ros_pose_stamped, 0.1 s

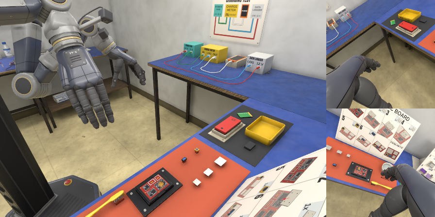R 519 8 1029, -2 16 -99, 78 -61 -12, 96, tips 15 -12 123, 21 106 124, 4 106 125, -13 107 122, -28 104 102. L 427 270 966, 13 -26 -96, -67 -73 11, 96, tips 15 12 123, 21 -106 124, 4 -106 125, -13 -107 122, -28 -104 102. Base. Camera 812 -292 1248, -34 79 -51, 92 38 -3
right_pose: {position: {x: 0.5185, y: 0.0076, z: 1.0290}, orientation: {x: -0.897, y: -0.435, z: -0.027, w: 0.079}}
right_gripper: {position: 0.0960}
right_thumb: {thumb_x: 0.0149, thumb_y: -0.0120, thumb_z: 0.1231}
right_index: {index_x: 0.0211, index_y: 0.1056, index_z: 0.1242}
right_middle: {middle_x: 0.0039, middle_y: 0.1063, middle_z: 0.1253}
right_ring: {ring_x: -0.0126, ring_y: 0.1067, ring_z: 0.1216}
right_little: {little_x: -0.0281, little_y: 0.1043, little_z: 0.1022}
left_pose: {position: {x: 0.4273, y: 0.2704, z: 0.9657}, orientation: {x: 0.925, y: -0.351, z: 0.105, w: 0.099}}
left_gripper: {position: 0.0960}
left_thumb: {thumb_x: 0.0150, thumb_y: 0.0121, thumb_z: 0.1230}
left_index: {index_x: 0.0211, index_y: -0.1058, index_z: 0.1242}
left_middle: {middle_x: 0.0040, middle_y: -0.1063, middle_z: 0.1253}
left_ring: {ring_x: -0.0125, ring_y: -0.1069, ring_z: 0.1216}
left_little: {little_x: -0.0282, little_y: -0.1044, little_z: 0.1022}
base: {forward: 0.0000, left: 0.0000, turn_left: 0.000}

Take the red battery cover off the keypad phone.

right_pose: {position: {x: 0.5183, y: 0.0075, z: 1.0293}, orientation: {x: -0.897, y: -0.435, z: -0.027, w: 0.078}}
left_pose: {position: {x: 0.4270, y: 0.2705, z: 0.9658}, orientation: {x: 0.925, y: -0.351, z: 0.106, w: 0.100}}
base: {forward: 0.0193, left: 0.0422, turn_left: -0.038}
